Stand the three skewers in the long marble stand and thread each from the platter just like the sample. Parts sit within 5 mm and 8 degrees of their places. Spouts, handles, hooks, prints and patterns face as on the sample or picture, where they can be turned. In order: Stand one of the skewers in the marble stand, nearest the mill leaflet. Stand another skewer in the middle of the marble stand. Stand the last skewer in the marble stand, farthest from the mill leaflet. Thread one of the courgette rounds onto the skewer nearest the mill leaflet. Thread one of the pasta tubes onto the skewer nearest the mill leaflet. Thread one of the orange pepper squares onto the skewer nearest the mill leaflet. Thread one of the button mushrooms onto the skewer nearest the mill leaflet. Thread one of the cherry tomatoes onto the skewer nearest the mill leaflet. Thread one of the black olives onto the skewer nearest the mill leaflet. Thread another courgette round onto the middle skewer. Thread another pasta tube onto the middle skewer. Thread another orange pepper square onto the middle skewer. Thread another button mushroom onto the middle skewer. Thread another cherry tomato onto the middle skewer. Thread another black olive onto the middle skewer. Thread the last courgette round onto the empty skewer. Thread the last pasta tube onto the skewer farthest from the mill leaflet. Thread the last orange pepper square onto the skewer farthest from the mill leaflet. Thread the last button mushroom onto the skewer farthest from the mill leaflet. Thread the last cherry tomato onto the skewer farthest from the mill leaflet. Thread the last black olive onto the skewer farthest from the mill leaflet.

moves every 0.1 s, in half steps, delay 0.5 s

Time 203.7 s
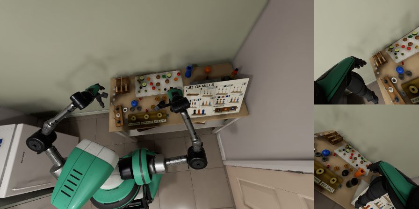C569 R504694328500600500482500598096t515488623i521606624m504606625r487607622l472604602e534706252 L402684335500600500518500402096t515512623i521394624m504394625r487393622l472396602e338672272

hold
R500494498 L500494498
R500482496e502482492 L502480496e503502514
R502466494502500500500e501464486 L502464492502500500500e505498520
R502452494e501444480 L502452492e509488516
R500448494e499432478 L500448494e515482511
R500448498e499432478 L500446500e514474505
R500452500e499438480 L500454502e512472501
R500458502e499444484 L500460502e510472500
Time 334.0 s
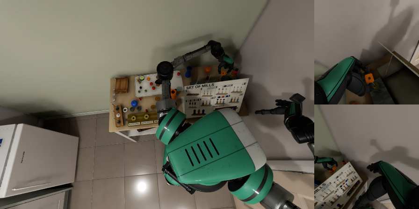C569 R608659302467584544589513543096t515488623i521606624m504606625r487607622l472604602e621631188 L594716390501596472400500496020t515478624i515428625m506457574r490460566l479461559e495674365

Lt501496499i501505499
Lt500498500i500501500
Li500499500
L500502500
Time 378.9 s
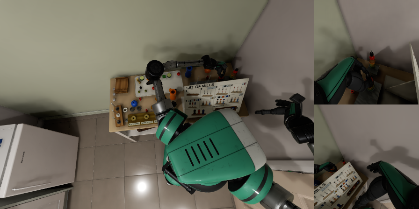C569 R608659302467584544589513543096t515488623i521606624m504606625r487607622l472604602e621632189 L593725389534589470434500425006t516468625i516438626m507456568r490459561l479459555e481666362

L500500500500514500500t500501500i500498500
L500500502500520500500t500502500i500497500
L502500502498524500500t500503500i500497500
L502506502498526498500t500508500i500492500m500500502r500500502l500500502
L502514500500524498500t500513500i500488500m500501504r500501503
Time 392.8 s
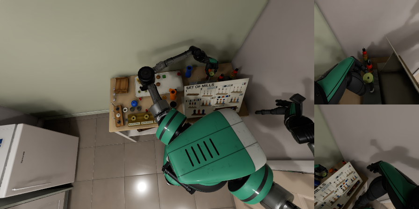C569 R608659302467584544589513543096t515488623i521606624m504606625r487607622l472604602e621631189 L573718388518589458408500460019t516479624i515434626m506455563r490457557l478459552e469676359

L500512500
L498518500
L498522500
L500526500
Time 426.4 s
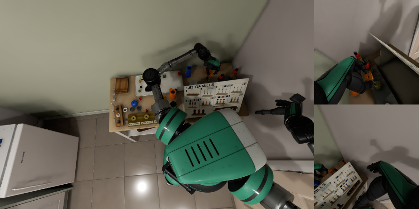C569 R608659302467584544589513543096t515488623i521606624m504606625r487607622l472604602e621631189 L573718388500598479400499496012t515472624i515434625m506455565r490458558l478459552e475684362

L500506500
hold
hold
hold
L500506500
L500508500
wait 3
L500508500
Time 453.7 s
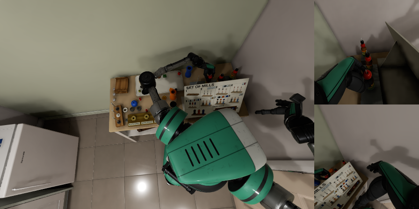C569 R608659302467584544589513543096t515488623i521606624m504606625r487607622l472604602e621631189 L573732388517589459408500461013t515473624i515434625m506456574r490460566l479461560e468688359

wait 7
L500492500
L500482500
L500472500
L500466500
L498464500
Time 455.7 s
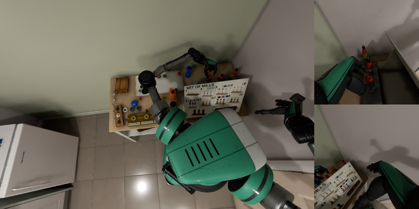C569 R608659302467584544589513543096t515488623i521606624m504606625r487607622l472604602e621631189 L573721388517589459408500461020t514478624i515429626m506456574r490460566l479461560e468686360

L500498500t501492500i500509500
Lt501496500i500505500
Lt500494499i500507498m500500499r500500499l500500499
Lt499500500i500503500m501500500r499500500l501500500
L500502500t500497500i500504500
L500508500m500500501l500500501
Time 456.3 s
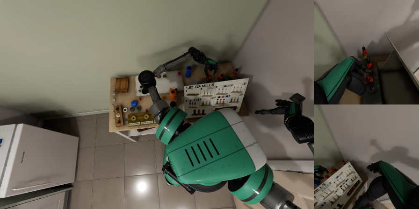C569 R608659302467584544589513543096t515488623i521606624m504606625r487607622l472604602e621631189 L573720388517589459408500461017t515476624i515431626m506456574r490460566l479461560e468686360

L500518500t500497500
L500530500t500497500
L500538500t500495499i501505499m500500499r501500499l501500499
L500536500t500495499i501507498m500500497r501499498l501500498
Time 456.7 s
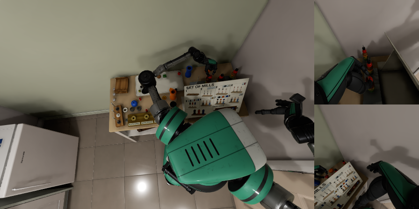C569 R608659302467584544589513543096t515488623i521606624m504606625r487607622l472604602e621631189 L573720388517589459408500461008t515471624i516438625m507457574r490460566l479461559e468686360

L500528500498500500500t500495499i501508498r500500497l501500497
L500516500t500494498m500500497r500500497
Li501505498m500500497r500499498l500499498
Lr500499498
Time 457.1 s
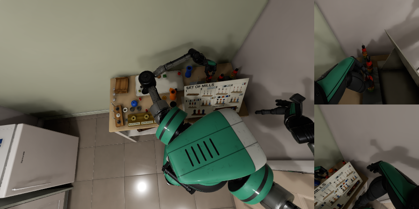C569 R608659302467584544589513543096t515488623i521606624m504606625r487607622l472604602e621631189 L573725388517589459408500461005t515468624i516440625m506457575r489460566l478461560e468687360

Lm500500498l500499499
Lt499496499i500504499
L500502500t500499500i500502500m500500501
L500500500t500501500i500499500m500500501r500500501l500501501
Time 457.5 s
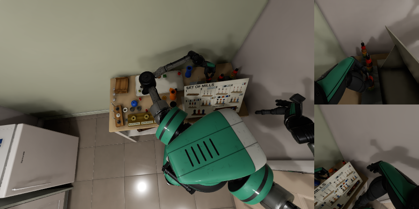C569 R608659302467584544589513543096t515488623i521606624m504606625r487607622l472604602e621631189 L573729388518589458408500461003t516468624i516443625m506456571r490460563l479461557e469688359

L500500500t500502500
L498500502t500502500i500498500
L495494512t500503500i500497500
L487488525t499506500i499492500m500500501
L468484540500494502500t499512500i499487500m500500502r500500502l500500501
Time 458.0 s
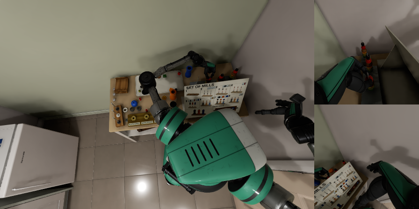C569 R608659302467584544589513543096t515488623i521606624m504606625r487607622l472604602e621631189 L573728388518589458408499461003t517468624i516442625m506456569r490459562l479460556e469688359

L442484547502490506500t499509501m500500502l501500502e478484491
L418492540505484512500i499493501m500500502r500500502
L399502525505478516500m500500502r500500502l500500502
L392508513505478514500m500500502l500500501
L390510507505480512500
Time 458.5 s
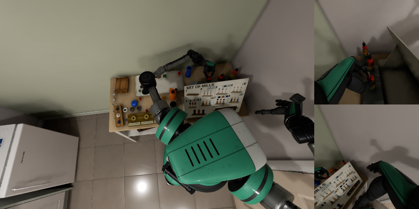C569 R608659302467584544589513543096t515488623i521606624m504606625r487607622l472604602e621631189 L571727391517589458408499461009t517471624i516438625m506456570r490459562l478461557e469688360

L390512503504482510500
L392512499504484508500
L392512495504488506500
L392512493502490504500
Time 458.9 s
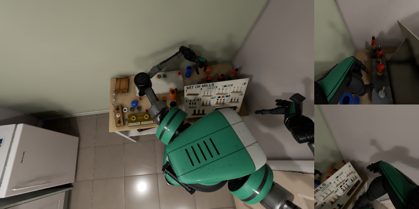C569 R608659302467584544589513543096t515488623i521606624m504606625r487607622l472604602e621631189 L555726399515591462414494450024t516481625i515426626m507456573r490459565l479461559e460685355

L391516489502490504500
L391518487502490502500
L391518487502492498500e461494428
L393520487502494498500e469502435
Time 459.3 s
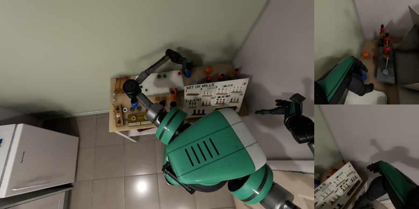C569 R608659302467584544589513543096t515488623i521606624m504606625r487607622l472604602e621631189 L532729400514593467422490438024t516481625i515426626m507456574r490459566l479461559e445684343

L393522487500494496500
L393524485500494496500
L391528487500494494500
L393528487500494492500
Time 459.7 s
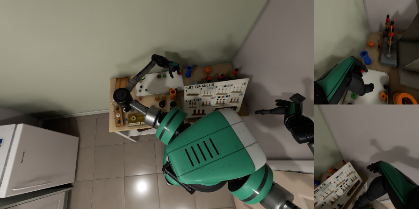C569 R608659302467584544589513543096t515488623i521606624m504606625r487607622l472604602e621631189 L505732397515595471428490431024t516481625i515426626m507456574r490459566l479461559e432681324

L393532489498496492500
L393536491498496492500
L396538495498496490500
L398540497496496490500
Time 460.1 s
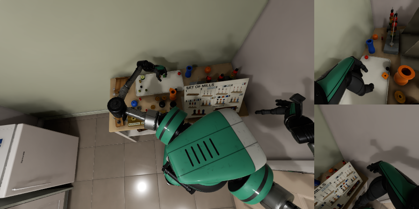C569 R608659302467584544589513543096t515488623i521606624m504606625r487607622l472604602e621631189 L485737394519594472430493428024t516481625i515426626m507456574r490459566l479461559e428681314

L404542498496496492500
L416544502496496492500
L444540503498496494500
L474532501
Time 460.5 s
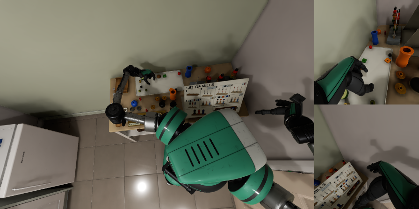C569 R608659302467584544589513543096t515488623i521606624m504606625r487607622l472604602e621631189 L460744391527592473433497426024t516481625i515426626m507456574r490459566l479461559e427684307

L494518498
L500506498
L500500500
hold
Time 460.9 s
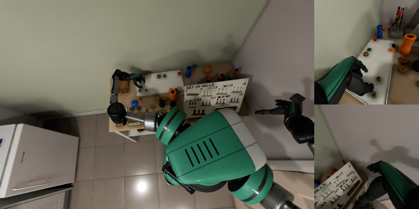C569 R608659302467584544589513543096t515488623i521606624m504606625r487607622l472604602e621631189 L443752390534590471435500424024t516481625i515426626m507456574r490459566l479461559e428687311

hold
hold
hold
L504514506t499496500i500505500
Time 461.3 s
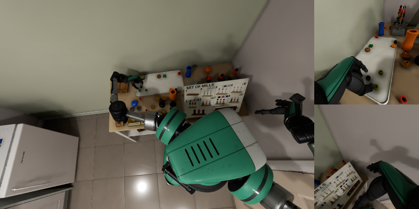C569 R608659302467584544589513543096t515488623i521606624m504606625r487607622l472604602e621631189 L439757390535589471436500423024t516481625i515426626m507456574r490459566l479461559e428689313

L507528512498500500500t499494500i500507500
L507528512t500494500i500507500
L504520506t500494500i500507500
L502510500t500495500i500507500
Lt500495500i501507500
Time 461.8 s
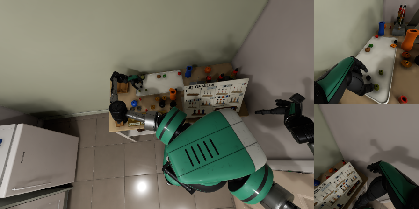C569 R608659302467584544589513543096t515488623i521606624m504606625r487607622l472604602e621631189 L439757391535589471436500423024t516480625i515426626m507456574r490459566l479461559e428689313

Lt500495500i501507500
Lt500497500
Lt500495498i500506498m500500499r500500499
L500498500t501494498i501506497m500500497r500500497l500500498
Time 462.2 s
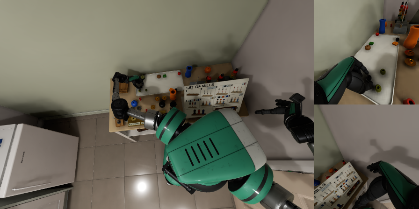C569 R608659302467584544589513543096t515488623i521606624m504606625r487607622l472604602e621631189 L441762393535589470436499423012t515473625i515435626m507456574r490459566l479461559e430690317

L500486500t500491498i501508498
L504470500m500500497r500500497l501500497
L522452501500504498500m500500497r500500497
L546440502502510494500
